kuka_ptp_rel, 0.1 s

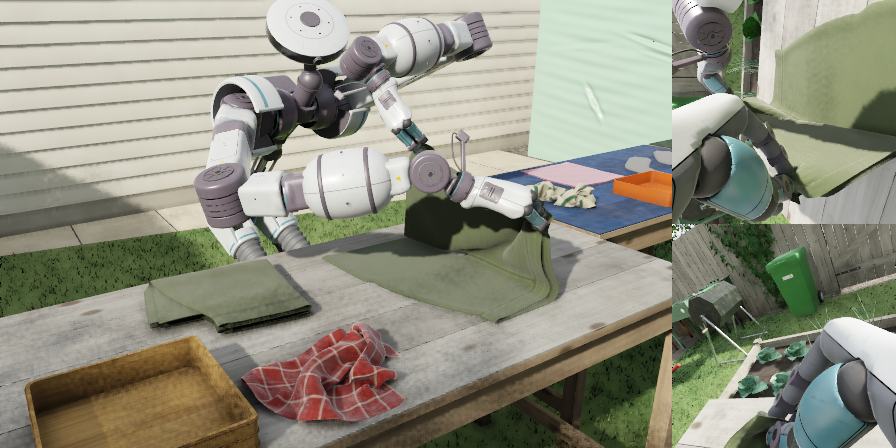R joints 108 46 -67 86 70 -35 74, 974 -142 977, 23 79 -56, 97 -25 3, 0, tips 21 38 153, 29 58 153, 5 56 153. L joints 152 15 -92 115 78 -103 42, 608 -61 1074, 19 68 -71, -79 54 30, 0, tips 24 -64 148, 30 -83 154, 7 -51 149. Torso joints 299. Base. Camera 1473 -1285 1383, -65 69 -33, 73 68 -2

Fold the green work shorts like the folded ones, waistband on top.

R: PTP_REL {A1 0.56, A2 -0.96, A3 -0.89, A4 -0.50, A5 -0.82, A6 0.11, A7 1.09}
L: PTP_REL {A1 0.04, A2 1.89, A3 0.11, A4 0.75, A5 -0.28, A6 0.20, A7 -1.17}
SET_torso({t1 1.2})
